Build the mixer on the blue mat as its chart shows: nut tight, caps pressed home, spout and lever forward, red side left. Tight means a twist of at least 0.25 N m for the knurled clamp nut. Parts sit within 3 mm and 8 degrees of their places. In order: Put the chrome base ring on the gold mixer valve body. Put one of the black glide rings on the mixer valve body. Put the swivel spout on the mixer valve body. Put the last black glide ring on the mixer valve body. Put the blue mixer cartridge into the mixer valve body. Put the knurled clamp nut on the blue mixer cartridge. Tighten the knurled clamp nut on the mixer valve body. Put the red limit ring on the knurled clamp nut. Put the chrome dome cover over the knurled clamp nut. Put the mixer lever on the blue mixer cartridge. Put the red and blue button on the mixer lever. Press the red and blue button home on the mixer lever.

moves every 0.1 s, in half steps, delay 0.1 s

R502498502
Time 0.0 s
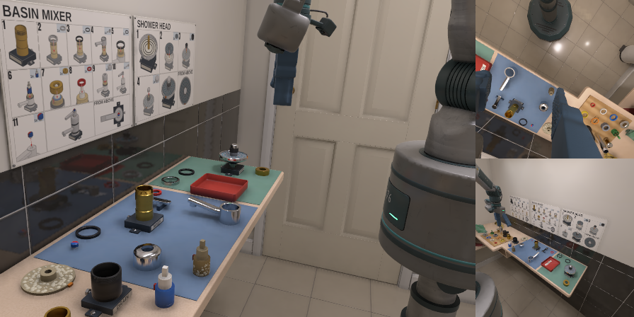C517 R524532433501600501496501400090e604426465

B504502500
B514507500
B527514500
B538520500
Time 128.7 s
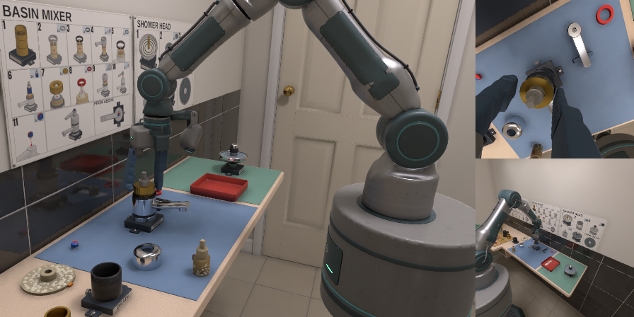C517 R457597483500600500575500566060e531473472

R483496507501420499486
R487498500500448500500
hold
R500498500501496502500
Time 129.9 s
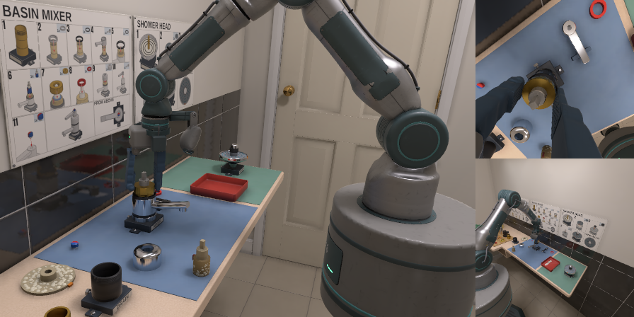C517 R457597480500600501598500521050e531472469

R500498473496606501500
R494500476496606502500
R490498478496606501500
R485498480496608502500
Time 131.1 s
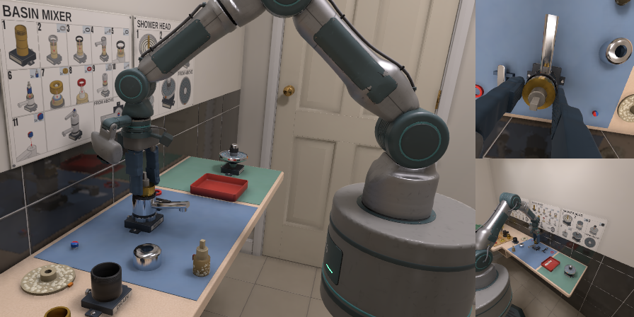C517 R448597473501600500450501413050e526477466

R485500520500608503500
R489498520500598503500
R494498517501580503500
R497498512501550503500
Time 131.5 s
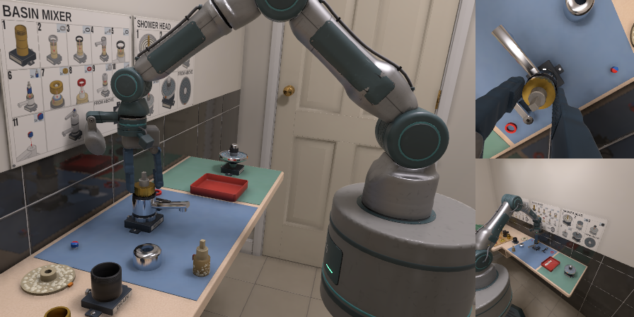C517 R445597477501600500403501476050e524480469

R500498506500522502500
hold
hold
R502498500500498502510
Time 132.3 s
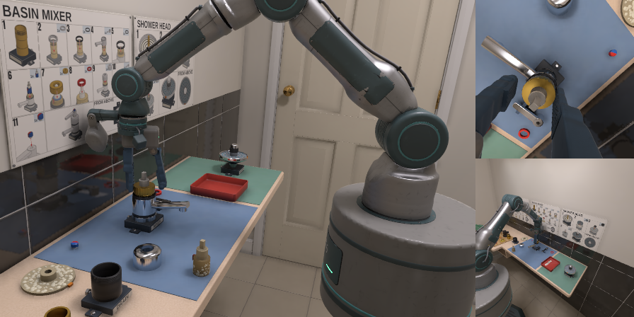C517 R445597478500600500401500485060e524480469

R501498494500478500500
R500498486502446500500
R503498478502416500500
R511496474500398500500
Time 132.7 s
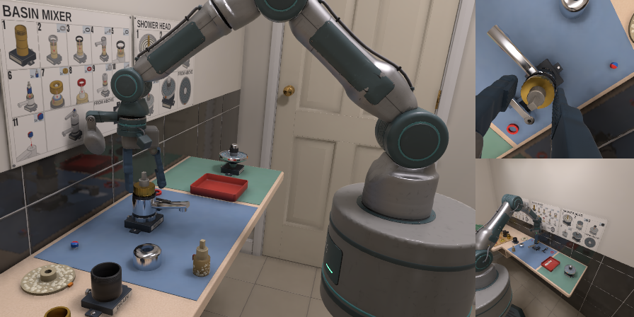C517 R444598476500600500408500460060e524480468

R520496477500388500500
R526498482500384500500
R529498488500384500500
R530498493500386500500
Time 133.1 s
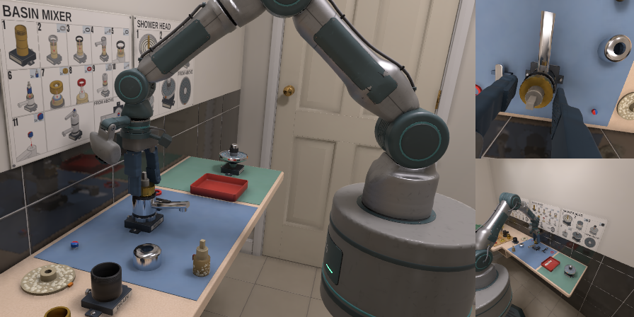C517 R448598472500600500468500405060e526477466

R531496499500386500500
R530498506502384500500
R528498514502384500500
R525498518500384500500
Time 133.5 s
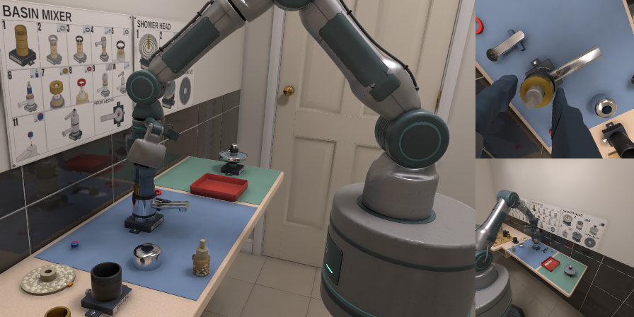C517 R455598472499600500559501420060e530473466

R522498521501384498500
R517496525502386499500
R511498528502386499500
R505498530502384499500
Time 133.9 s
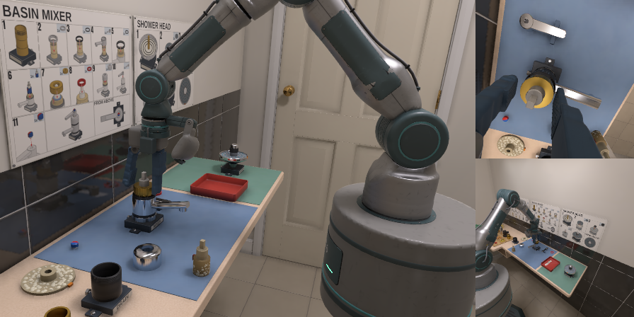C517 R458597478500600500600500492060e532472469

R498498528502384500500
R492498527502386500496
R487498519502396501500
R484496511502414501486
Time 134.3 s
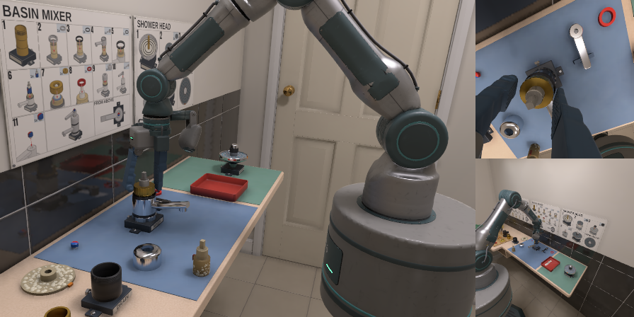C517 R456598483500600500573500568060e530473472

R489498503501444501500
hold
R502498499500496500500
R502498499500502500493
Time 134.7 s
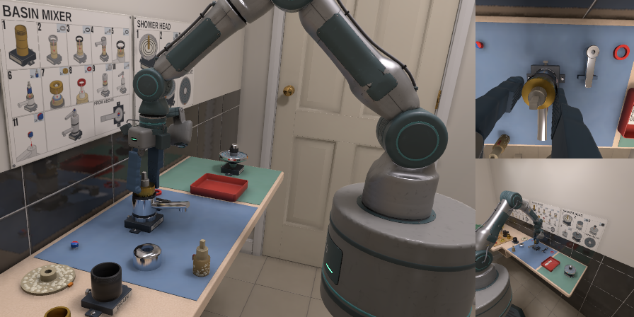C517 R455597484500600500554500584051e529474472

R505498497500522500504
R511498491500552500500
R514498485500580500500
R513498479500600500500
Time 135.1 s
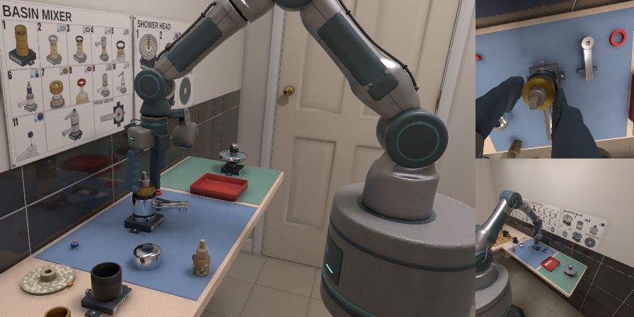C517 R456598482500600500580500561051e530473471

R510498475497610500500
R504498473496612500500
R499498473496612501500
R495498474496612502500
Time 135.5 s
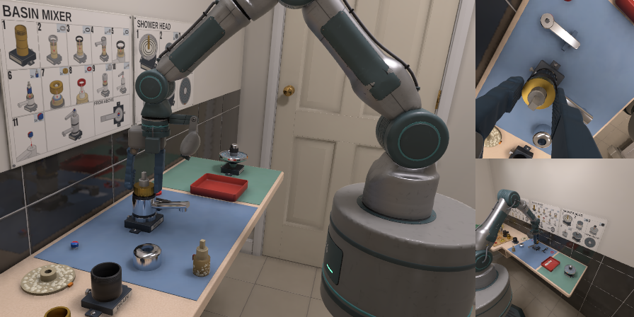C517 R458598478500600501600500493051e531472469

R490498475496614503500
R485498478496614501500
R482498484497612502500
R478498488497612503500
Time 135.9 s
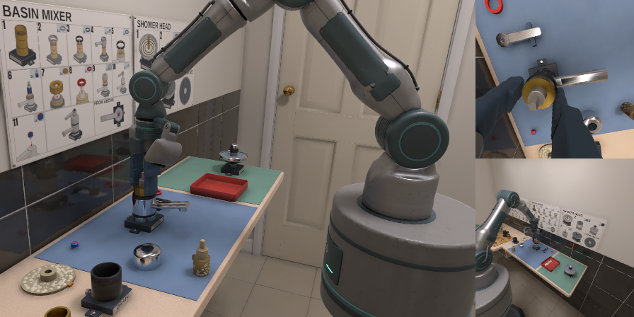C517 R454598473501600501552500415051e529474466

R476498492498612503500
R475498498497612501500
R475498503498612502500
R477498510498612502500
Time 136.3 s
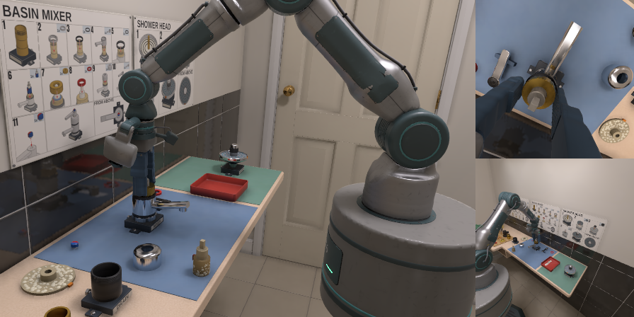C517 R449598472501600500471501404051e526477466

R481498512499602504500
R487498514499586503500
R492498512500570503500
R495498512500560503500
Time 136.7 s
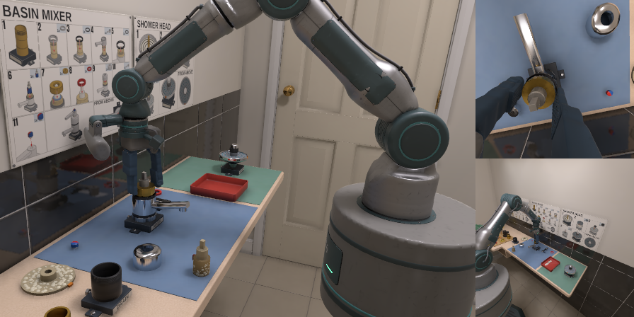C517 R446598475501600500422501437051e524479467

R496498512500552503500
R499498509500544500490
R502500505500534500500
R501500503500526500500
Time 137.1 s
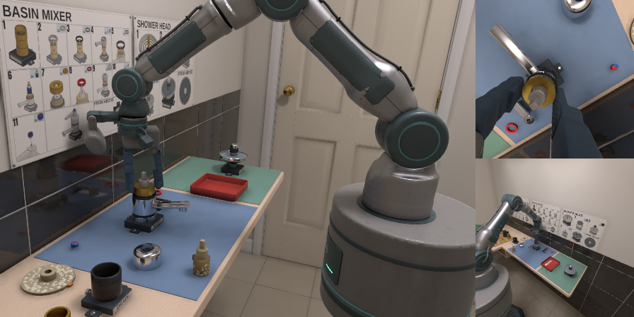C517 R445598477500600500405500470051e524480469

R501500503500520500500
R501500502500518500500
R501500502500516500500
R502500502500514500500
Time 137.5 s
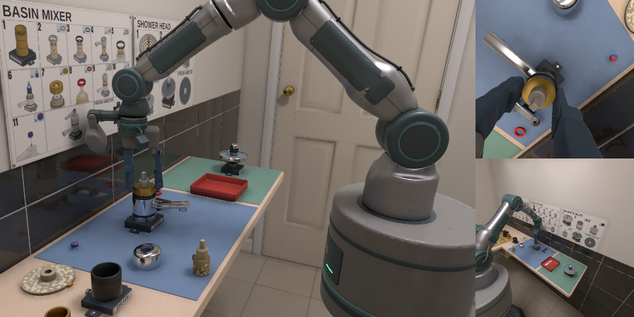C517 R445598477500600500402500480051e524480469

hold
hold
R502500500500504500510
R502500500500504500509
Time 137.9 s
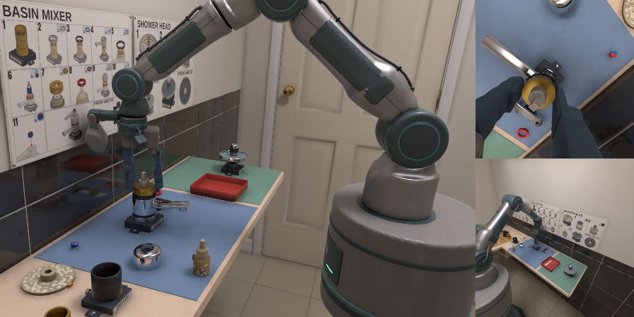C517 R445598478500600500401500484052e524480469

hold
hold
hold
R500492498
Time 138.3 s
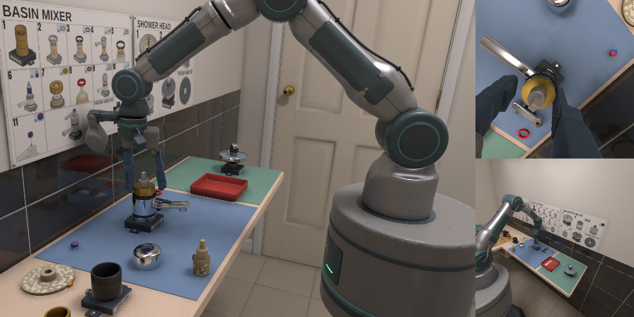C517 R445598478500600500401500485060e524480469

R498486498
R496468499
R500448500
R507434509502492502500
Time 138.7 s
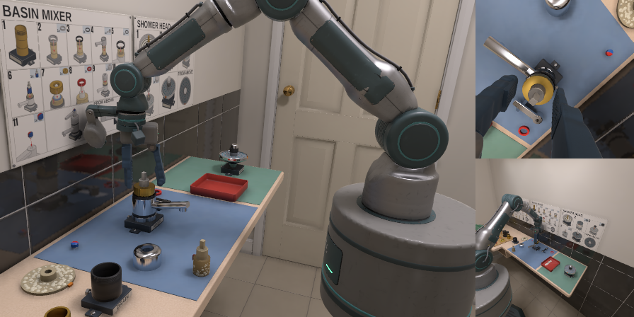C517 R444594478500600500401500485060e524479469

R515430522503482505497
R522444546505466505500
R526470569507450508490
R523498581506442508500
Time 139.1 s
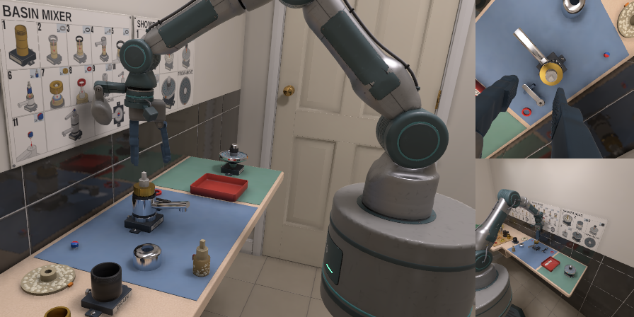C517 R448581487495600503408497462050e533471472

R517516587505440509496
R508530588505440512500
R499540587504442512500
R492548584502444510500
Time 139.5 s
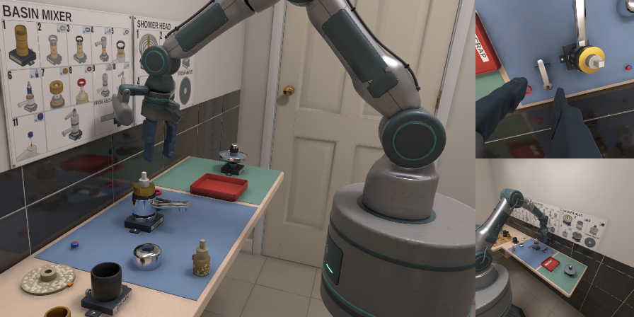C517 R450586503488599502429492430046e535470478

R483554583501448510500
R480562575500454510500
R480566564501460509500
R485560543501472506500
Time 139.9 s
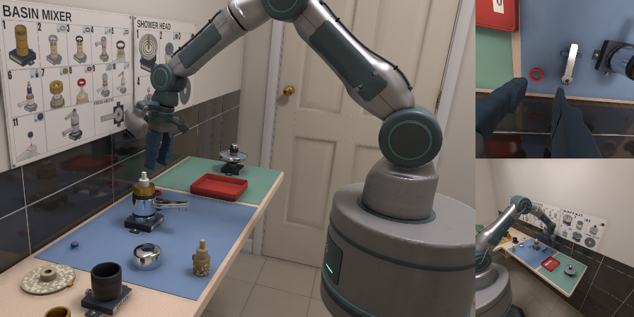C517 R445601522481598495463488408046e528482493

R492548521502484504500
R499526507
R502508499
R502498499501500502500
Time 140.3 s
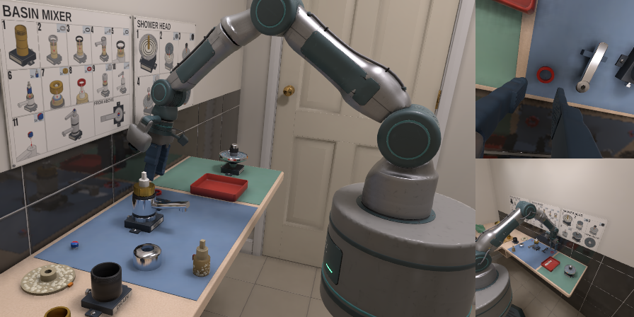C517 R444608525480598494470488405046e526487496

hold
hold
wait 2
R502496495
hold
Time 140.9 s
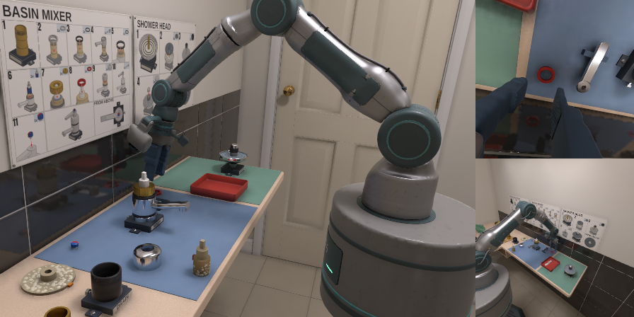C517 R444608525480598494470488405046e526487496

hold
hold
R503510497
R503526497
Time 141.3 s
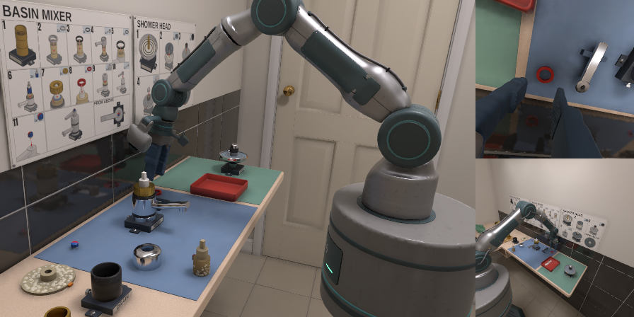C517 R444608525480598494470488405046e525487496

R504538494
R504540494
R505532496
R504522499
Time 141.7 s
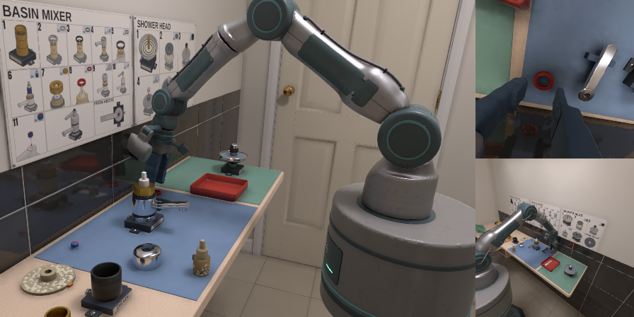C517 R444617524480598494471488405046e523491497

R502512499
R502508499500500500496
R502506499
R503506501500500500494
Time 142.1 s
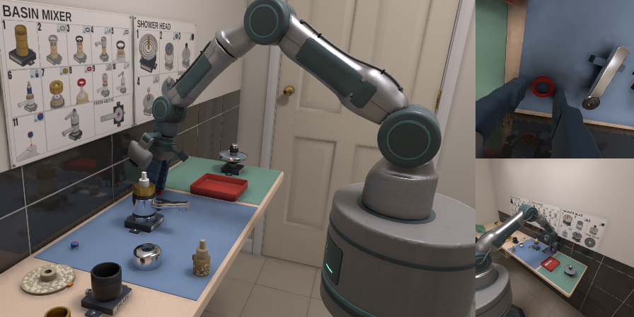C517 R445620524480598494470488405042e522493498

R503504503
R503504503
R504504505
R504504505500500500495
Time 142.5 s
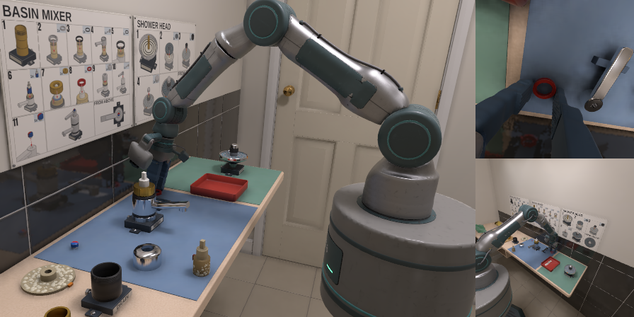C517 R445620525480598494470488405037e522493498

hold
R502502499498500501496
hold
hold
